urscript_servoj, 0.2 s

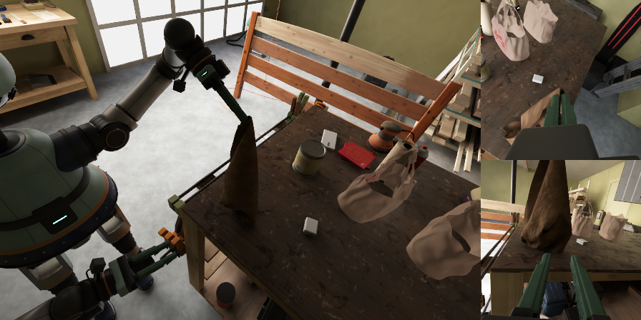R joints 58 26 -77 105 -110 8 -12, 433 148 1068, 24 97 -4, 97 -24 8, 30. L joints 7 117 40 100 99 -84 63, 421 417 1378, 77 16 -62, 47 -80 37, 2. Torso joints 373. Camera 699 22 1714, -39 59 -71, 76 64 12
servoj([1.0197, 0.4498, -1.3460, 1.8368, -1.9285, 0.1326, -0.2077]) # right
rq_move(160) # right
servoj([0.1238, 2.0464, 0.6914, 1.7426, 1.7365, -1.4661, 1.1069]) # left
rq_move(249) # left
set_torso([0.373])

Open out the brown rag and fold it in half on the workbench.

servoj([0.8924, 0.4149, -1.2531, 1.8204, -1.9756, 0.1438, -0.2031]) # right
servoj([0.1400, 2.0296, 0.7379, 1.7015, 1.8018, -1.4071, 1.2577]) # left
rq_move(255) # left
